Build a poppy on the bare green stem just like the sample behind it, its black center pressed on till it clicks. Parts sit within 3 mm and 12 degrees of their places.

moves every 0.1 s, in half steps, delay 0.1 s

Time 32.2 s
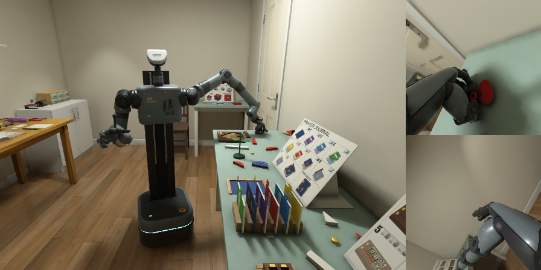C518 R401579490577483439439505421096t517487622i529606623m506607625r482607621e355624615 L616635679501600500424501435008t517472607i525438609m506456575r487460566e538522664

Lt500501500i500501500m500500499
Lt501498499i500503498m500500498r500500498
Lt501495498i500504497m500500497r500500497
Lm500500497r500500497
Lt501494499i500506498m500500497r500500497
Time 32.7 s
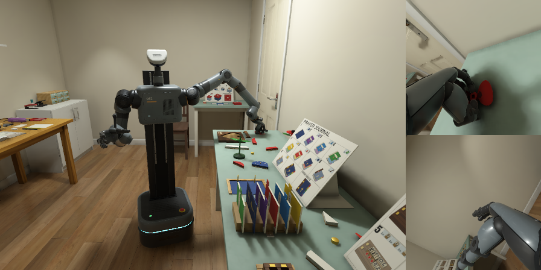C518 R401579490577483439439505421096t517487622i529606623m506607625r482607621e355624615 L616635679501600500424501435006t517471607i525440608m506456573r487460564e538522664

L500498500m500500497r500500497
L500480500m500500497r500500497
L498460496t501494498m500500497r500500497
L489448485499500490500
L480444473498500478500m500500497r500499498e459456515
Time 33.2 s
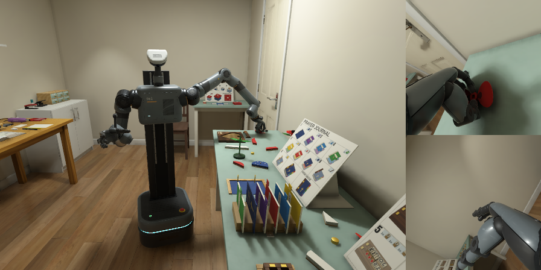C518 R402579490577483439439505421096t517487622i529606623m506607625r482607621e355624615 L616628677504600500424503435005t517470607i525441609m506456568r487460559e534517666

L473452462496502470500e457458513
L471464454494502466500m500500497r500499498e463468513
L470474448494502466500e469482518
L468476444497502464500e477490514
L464478437497502464500m500499499r500499499e488492501
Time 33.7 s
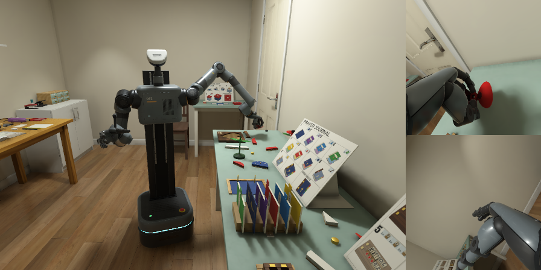C518 R402579490577483439439505421096t517487622i529606623m506607625r482607621e355624615 L609619666531595496427521435005t516470607i525441609m506456564r487458557e524509670

L461478431497502464500e503492488
L455480423497502464500e516496477
L452482416497502464500e528504470
L450484414496502468500e534514470
L450484412498502474500e538522479
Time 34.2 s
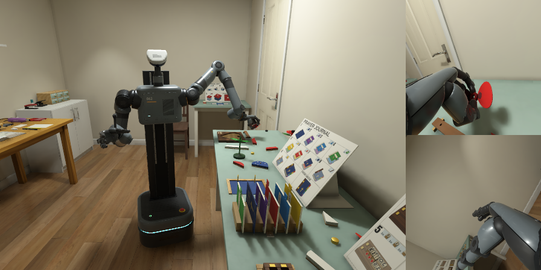C518 R401579490577483439439505421096t517487622i529606623m506607625r482607621e355624615 L599612646560579492436542436006t516470607i525441609m506455563r486457556e528509665

L450484412500502478500
L450484410501502484500
L450484408503500490500
L452484408502500496500
L452484410504502504500
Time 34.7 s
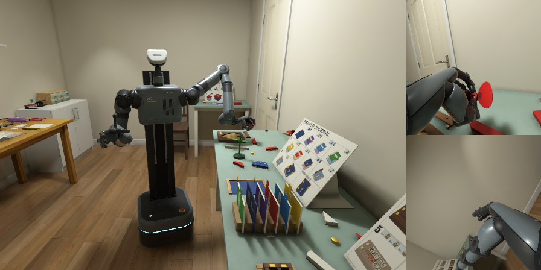C518 R402579490577483439439505421096t517487622i529606623m506607625r482607621e355624615 L586606621572569491442552437006t516470607i525441609m506455563r486457556e538517660

L452484410505502510500
L454482409505502514500
L456482409505502520500
L458484411506504526500
L458484411506504530500
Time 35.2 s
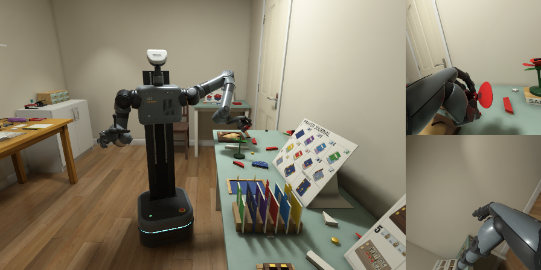C518 R402579490577483439439505421096t517487622i529606623m506607625r482607621e355624615 L573601597562578492435546440006t516470607i525441609m506455563r486457556e545526652

L462484417506502534500
L465484423505502536500
L469486430505502536500
L472490436505502536500
L476494442505502536500
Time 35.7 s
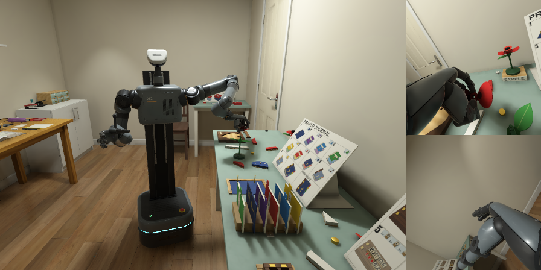C518 R402579490577483439439505421096t517487622i529606623m506607625r482607621e355624615 L562597575534594496422526443006t516470607i525441609m506455563r486457556e551533641

L478494448505504536500e507508464
L481498455504502534500
L485502459504502532500
L490512471502502522500
L493518483501500510500
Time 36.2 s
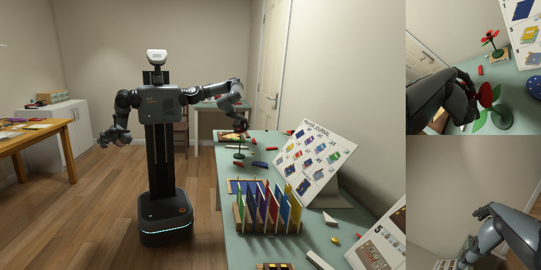C518 R401579490577483439439505421096t517487622i529606623m506607625r482607621e355624615 L556597563502600501416502445006t516470607i525441609m506455563r486457556e552536633

L496514494500500504500
hold
hold
L500500502500498500500
L500502500500488500500
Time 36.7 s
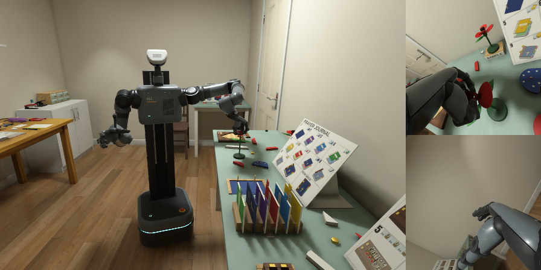C518 R401579490577483439439505421096t517487622i529606623m506607625r482607621e355624615 L555599561499600501416500445006t516470607i525441609m506455563r486457556e552537632

L500504498498478500500
L500508498498484500500
L500510500
L500510502
L500510502
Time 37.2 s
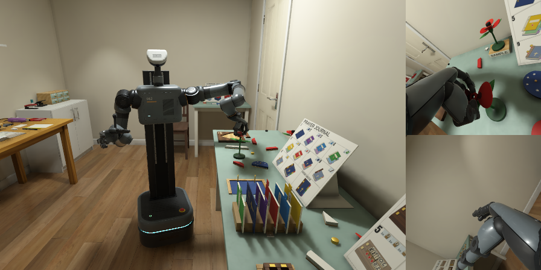C518 R402579490577483439439505421096t517487622i529606623m506607625r482607621e355624615 L555601561499600500423499437006t516470607i525441609m506455563r486457556e553538630

L500512500
L498512498
L500512500
L500512502
L500510500
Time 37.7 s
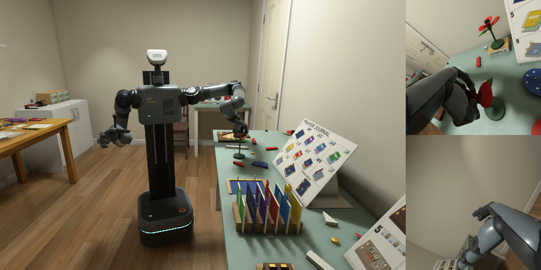C518 R402579490577483439439505421096t517487622i529606623m506607625r482607621e355624615 L555605561499600500422499437006t516470607i525441609m506455563r486457556e553539629

L500510500
L500508500
hold
Lt503494498
hold
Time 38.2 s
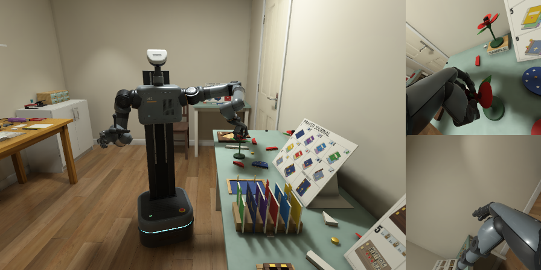C518 R402579490577483439439505421096t517487622i529606623m506607625r482607621e355624615 L555607561499600500423499437006t516470607i525441609m506455563r486457556e553540629

Lt503495498
Lt501498499i500502499
Lt499500500i500499500
Lt499501500
Lt499502500i500499500
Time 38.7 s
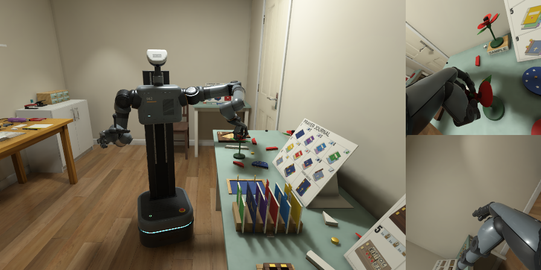C518 R401579490577483439439505421096t517487622i529606623m506607625r482607621e355624615 L555607561499600500422499437007t517471607i525439609m506455563r486457556e553540629

Lt500503500i500498500
Lt500505500i500495500m500500501r500500501
Lt501506500i501493500m500501505r500501505
Lt501503500m500502507r500503506
Lt501500500m500501507r500502507
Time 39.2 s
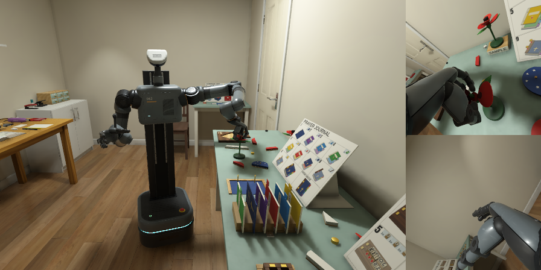C518 R402579490577483439439505421096t517487622i529606623m506607625r482607621e355624615 L555607561499600500423499437016t517477607i526433609m506456567r487458559e553540629

Lm500500506r500501505
Lr500500504
L500498500
Lm500500501
L500498500m500500501
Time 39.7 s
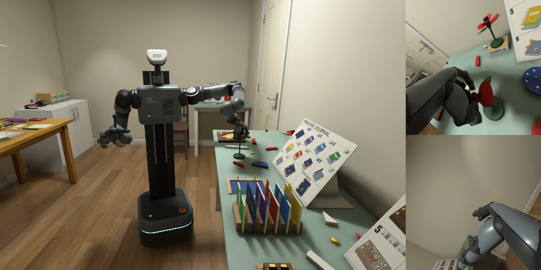C518 R402579490577483439439505421096t517487622i529606623m506607625r482607621e355624615 L555606561499600500422499437016t517476607i526431609m506456574r487460566e553540629

L500486500
L500470500
L500456500
L500448500
L500446500
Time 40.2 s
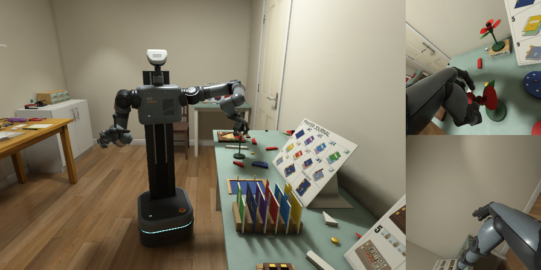C518 R402579490577483439439505421096t517487622i529606623m506607625r482607621e355624615 L555596561499600500422499437016t517476607i526431609m506456575r487460566e553537630

L500446500
L500464502e496484502
L500486500
hold
hold
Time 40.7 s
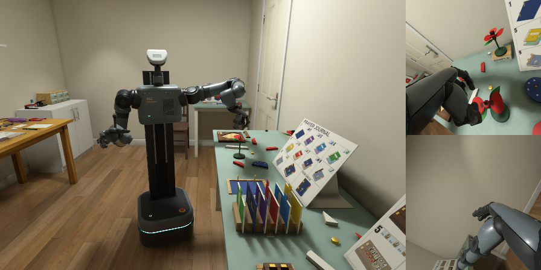C518 R401579490577483439439505421096t517487622i529606623m506607625r482607621e355624615 L555590561499600500422499437016t517476607i526431609m506456575r487460566e552534631

hold
B503500500
B509500499
B518500497
B526500496
B533500495
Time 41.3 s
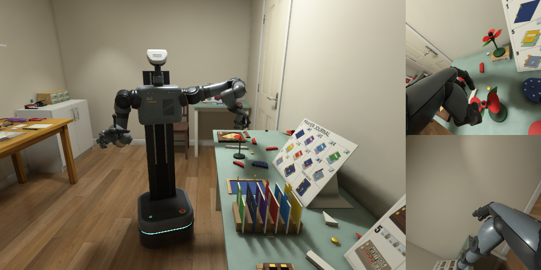C518 R402578486577483438438505422096t517487622i529606623m506607625r482607621e357624608 L556590556499600499422499437016t517476607i526431609m506456575r487460566e554534623

B539500494
B546500493
B553500492
B558499491
B562499490
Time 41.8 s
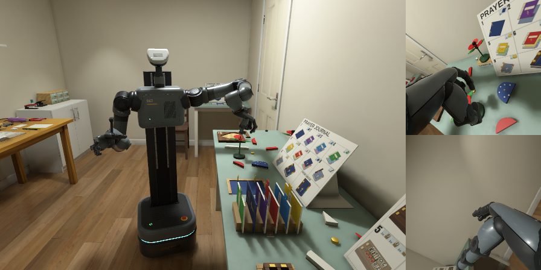C518 R405578463575483437436505423096t517487622i529606623m506607625r482607621e363624585 L561590529499600499421499439016t517476607i526431609m506456575r487460566e561534595

B565499491
B569499492
B570499490
B571499490
B571499490
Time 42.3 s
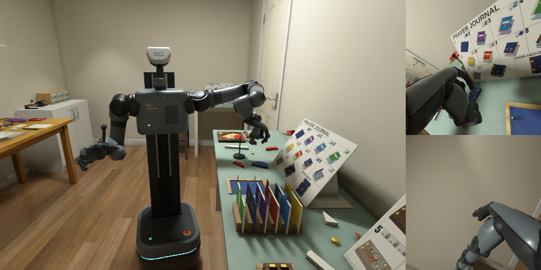C518 R408579428573483434433505426096t517487622i529606623m506607625r482607621e371624552 L566590488499600500418499442016t517476607i526431609m506456575r487460566e569534553

B570499491
B568499491
B566500491
B562500492
B558500491
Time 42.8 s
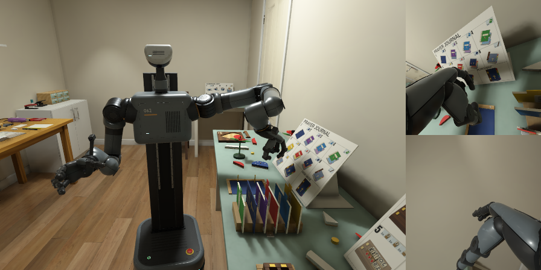C518 R411579392570483431431505428096t517487622i529606623m506607625r482607621e378624518 L571590447499600500416499445016t517476607i526431609m506456575r487460566e575534513

B552499491
B546500492
B539500495
B532500496
B526500496
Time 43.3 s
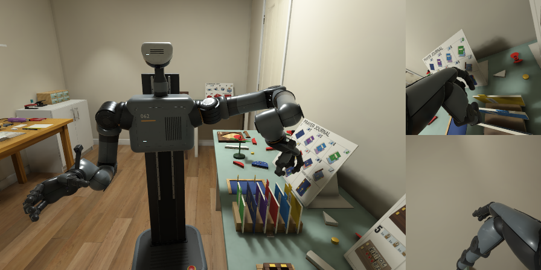C518 R411579368569483429429505430096t517487622i529606623m506607625r482607621e381624496 L572590418499600500415499448016t517476607i526431609m506456575r487460566e579534486

B518500497
B510500498
hold
hold
hold
